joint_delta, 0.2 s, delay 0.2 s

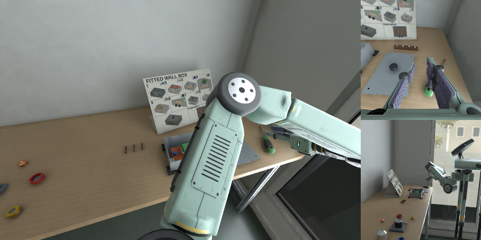R joints 35 122 108 99 107 108 -130, 513 -502 124, 88 4 -48, 7 -100 5, 28. Torso joints 598. Base. Head -16 37. Camera 239 -24 491, 77 -21 -61, -27 -96 0

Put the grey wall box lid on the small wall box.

R425480431526474490509527 B500500500 E500500
